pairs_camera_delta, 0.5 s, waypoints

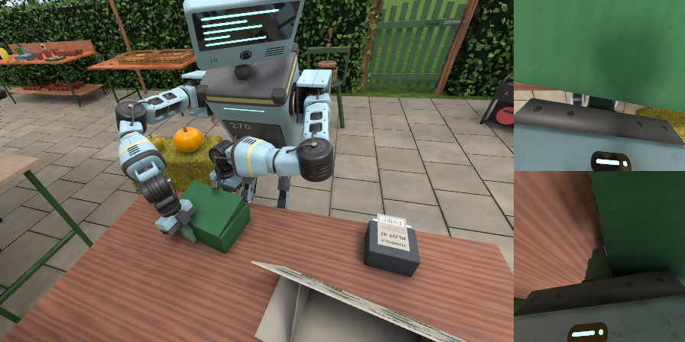R -213 220 773, 37 82 43, 49 -57 66, 0. L -108 112 906, 3 83 56, -87 -25 42, 0. Base. Camera 657, -9 -78 -62

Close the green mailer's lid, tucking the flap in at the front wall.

R: position x=+0 y=+12 z=+2 rotation rx=-5.6 ry=+0.3 rz=+3.6 grip=+1 | L: position x=+3 y=-50 z=-26 rotation rx=+0.6 ry=+0.1 rz=-0.4 | base forward=+1 left=+0 turn_left=+0.0
